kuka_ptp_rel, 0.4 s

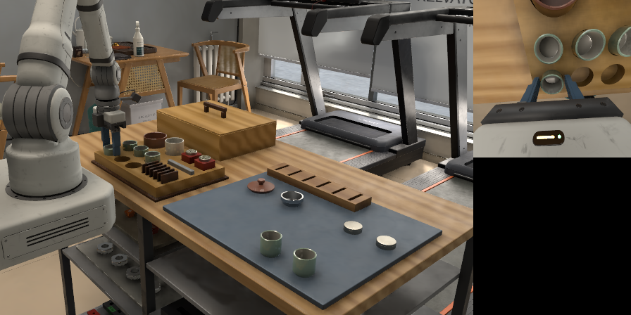R joints -42 30 128 -1 22 45, 365 272 50, 0 -1 -100, -3 -100 1, 50. Torso joints 504. Base. Camera -321 -987 554, 64 68 -35, 73 -68 2

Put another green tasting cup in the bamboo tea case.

PTP_REL {A1 -0.01, A2 -2.46, A3 -0.05, A4 0.09, A5 2.50, A6 -0.09}
